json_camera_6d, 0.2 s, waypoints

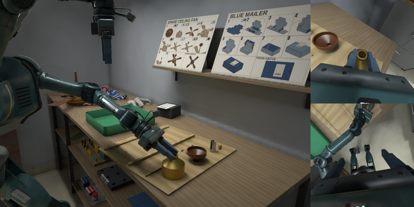R -163 -151 746, -1 96 27, 27 26 -93, 110. L 63 182 802, 78 58 -23, -42 23 -88, 30. Base. Camera 477, 1 -96 -26
{"right": {"position": [-0.163, -0.151, 0.746], "rotation": [0.962, -0.066, 0.266, 0.274, 0.257, -0.927], "gripper": 0.110}, "left": {"position": [0.063, 0.182, 0.802], "rotation": [0.457, -0.785, -0.419, -0.419, 0.226, -0.880], "gripper": 0.030}, "base": [0.000, 0.000, 0.000]}

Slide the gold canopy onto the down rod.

{"right": {"position": [-0.162, -0.150, 0.746], "rotation": [0.962, -0.066, 0.266, 0.274, 0.257, -0.927], "gripper": 0.110}, "left": {"position": [0.064, 0.136, 0.798], "rotation": [0.465, -0.781, -0.417, -0.417, 0.223, -0.881], "gripper": 0.000}, "base": [0.000, 0.000, 0.000]}
